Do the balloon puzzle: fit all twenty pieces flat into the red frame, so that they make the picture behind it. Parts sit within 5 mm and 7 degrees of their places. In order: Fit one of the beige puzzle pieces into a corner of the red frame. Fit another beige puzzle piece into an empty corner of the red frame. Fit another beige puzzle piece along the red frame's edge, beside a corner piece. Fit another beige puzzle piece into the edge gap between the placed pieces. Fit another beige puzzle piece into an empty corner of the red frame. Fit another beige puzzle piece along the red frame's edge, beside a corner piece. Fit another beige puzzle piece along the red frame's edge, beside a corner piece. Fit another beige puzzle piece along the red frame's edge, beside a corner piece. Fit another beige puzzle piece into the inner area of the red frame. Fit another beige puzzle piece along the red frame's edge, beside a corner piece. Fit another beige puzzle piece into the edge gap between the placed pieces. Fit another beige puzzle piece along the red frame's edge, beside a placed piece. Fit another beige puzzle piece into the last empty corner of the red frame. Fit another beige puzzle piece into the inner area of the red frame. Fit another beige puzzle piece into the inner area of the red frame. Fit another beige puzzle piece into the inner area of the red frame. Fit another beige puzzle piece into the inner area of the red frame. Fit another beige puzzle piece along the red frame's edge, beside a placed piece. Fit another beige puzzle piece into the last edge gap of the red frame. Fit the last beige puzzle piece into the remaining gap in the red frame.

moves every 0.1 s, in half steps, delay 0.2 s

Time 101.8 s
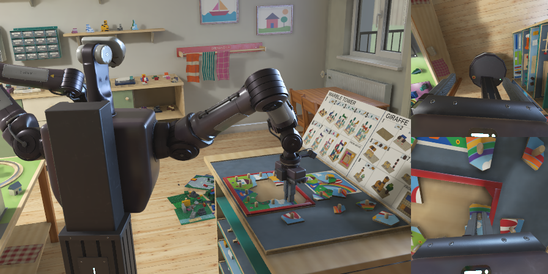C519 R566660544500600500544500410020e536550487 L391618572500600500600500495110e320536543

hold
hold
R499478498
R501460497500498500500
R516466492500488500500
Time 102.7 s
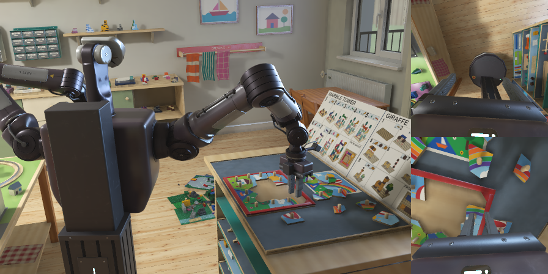C519 R575654541500600500560500420024e535547489 L391618572500600500600500495110e320536543

R594498466500438500500
R588496470501442497500
R577498472501450497500
R557498478500462500500
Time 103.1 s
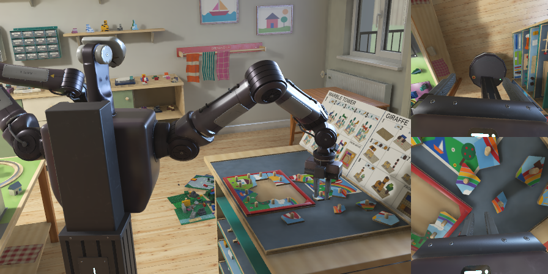C519 R596654534500600500589500455024e538547498 L391618572500600500600500495110e320536543

R538500485500474500500
R517506494
R502512496501496497500
R499512498
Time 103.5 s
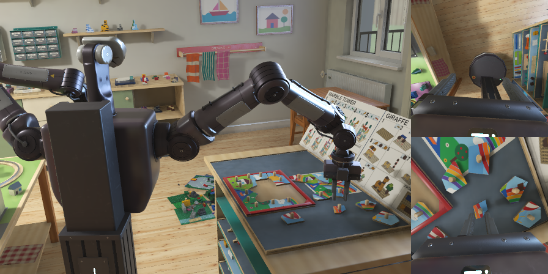C519 R605655531499600500597501474024e541549503 L391618572500600500600500495110e320536543

R497508499500500500500
hold
hold
hold
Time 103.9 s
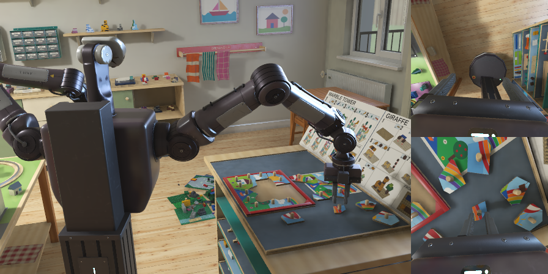C519 R605657531500600500597500475024e541550503 L391618572500600500600500495110e320536543

R498510497
R498522497500500500495
R499522498
R500512500
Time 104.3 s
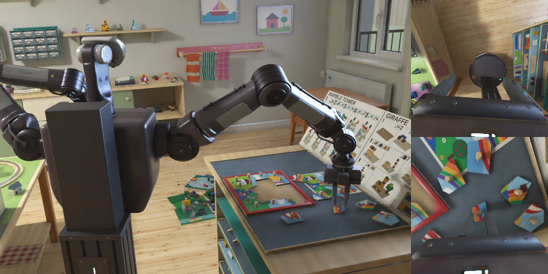C519 R605660531500600500597500475024e542551503 L391618572500600500600500495110e320536543

R497504499
hold
hold
R499498498502500499481
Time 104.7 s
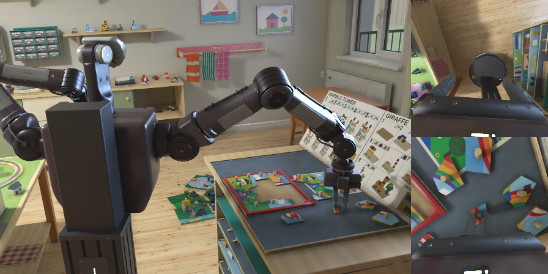C519 R605662531500600500597500475019e543552503 L391618572500600500600500495110e320536543

hold
hold
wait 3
R499478498
R496458500
